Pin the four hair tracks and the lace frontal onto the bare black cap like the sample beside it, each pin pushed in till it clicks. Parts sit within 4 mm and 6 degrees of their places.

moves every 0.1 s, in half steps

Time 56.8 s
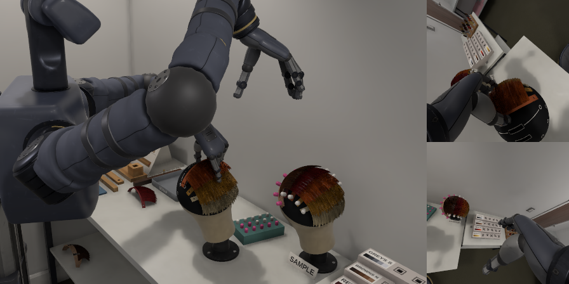C521 R528559472500600500598500521096t515488623i521606624m504606625r487607622l472604602e490544394 L499635542502592538434472570052t515498625i515406626m506455563r490457556l478458551e448594612

L504502499
L502504501
hold
L497502501
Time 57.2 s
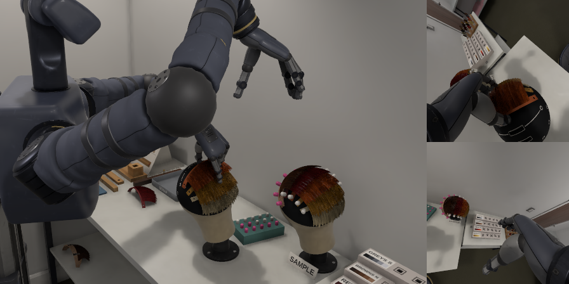C521 R528559472500600500598500521096t515488623i521606624m504606625r487607622l472604602e490544394 L499636542502592538434472570052t516498625i515406626m506455563r490457556l478458551e448595611

L499504502
hold
hold
L500500500
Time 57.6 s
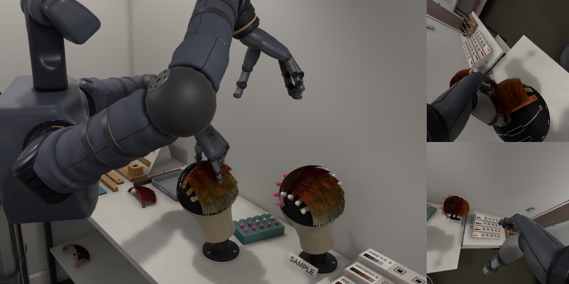C521 R528559472500600500598500521096t515488623i521606624m504606625r487607622l472604602e490544394 L499637542502592538434472570052t516498625i515406626m506455563r490457556l478458551e448595612

hold
hold
Lt500494500i500505500
Lt501500500i500501500
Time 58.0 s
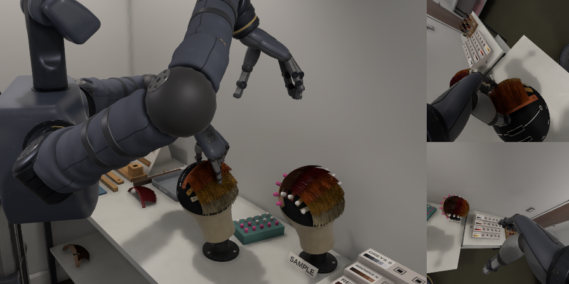C521 R528559472500600500598500521096t515488623i521606624m504606625r487607622l472604602e490544394 L499637542502592538434472570052t516498625i515406626m506455563r490457556l478458551e448595612

Lt500502500i500499500
Lt500503500i500497500
Lt500504500i500497500
Li500497500
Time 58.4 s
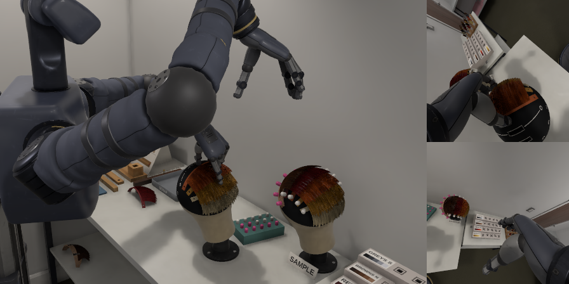C521 R528559472500600500598500521096t515488623i521606624m504606625r487607622l472604602e490544394 L499637542502592538434472570058t516501625i515402626m506455563r490457556l478458551e448595612

Lt500504500i500499500m500501502r500501502l500501501
Lm500501506r500501504
Lt499502500i500499500m500502507l501502505
Lm500500506r500501506l501501504
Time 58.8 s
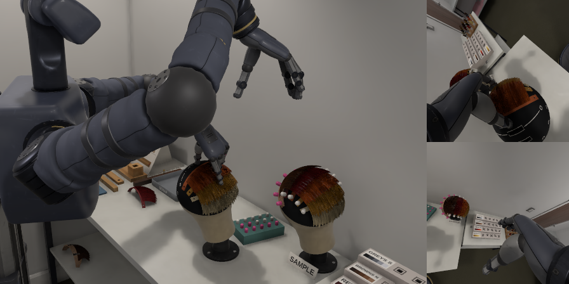C521 R528559472500600500598500521096t515488623i521606624m504606625r487607622l472604602e490544394 L499637542502592538434472570062t516506625i515401626m506457568r490458559l478460553e448595612

Lm500500505
Lt500501500m500499504r500501505l500500502
Lr500500502
Lr500500502l500500502
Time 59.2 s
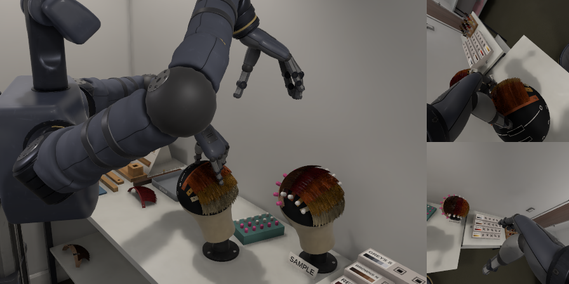C521 R528559472500600500598500521096t515488623i521606624m504606625r487607622l472604602e490544394 L499637542502592538434472570063t515506624i515400626m506457573r490460565l478460557e448595612

hold
Ll500500502
hold
hold
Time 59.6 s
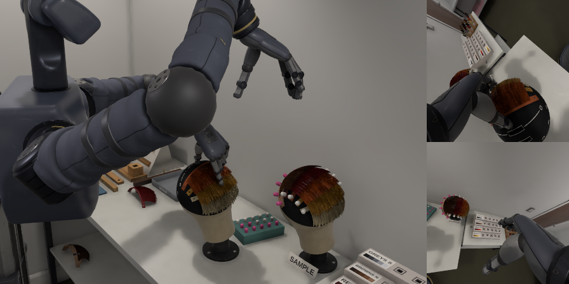C521 R528559472500600500598500521096t515488623i521606624m504606625r487607622l472604602e490544394 L499637542502592538434472570064t515507624i515400626m506456574r490460566l478461559e448595612

hold
hold
hold
hold
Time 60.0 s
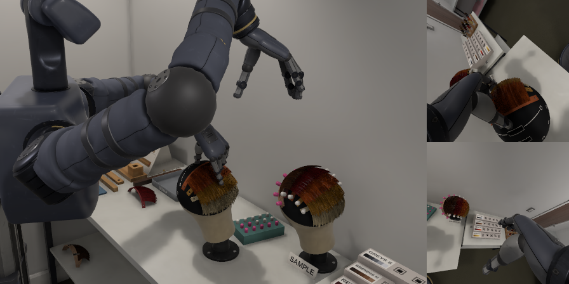C521 R528559472500600500598500521096t515488623i521606624m504606625r487607622l472604602e490544394 L499637542502592538434472570064t515507624i515400626m506456574r490460566l478461559e448595612

hold
hold
hold
hold
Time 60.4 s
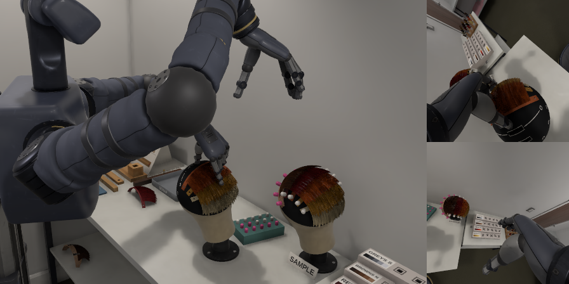C521 R528559472500600500598500521096t515488623i521606624m504606625r487607622l472604602e490544394 L499637542502592538434472570064t515507624i515400626m506456574r490460566l478461559e448595612

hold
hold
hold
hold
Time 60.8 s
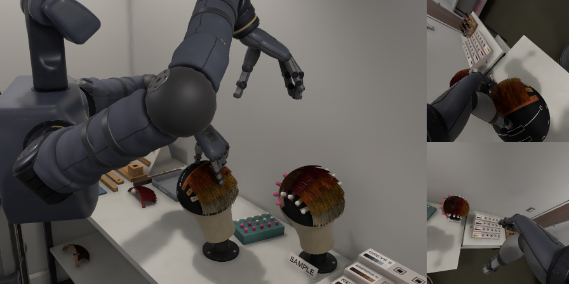C521 R528559472500600500598500521096t515488623i521606624m504606625r487607622l472604602e490544394 L499637542502592538434472570064t515507624i515400626m506456574r490460566l478461559e448595612

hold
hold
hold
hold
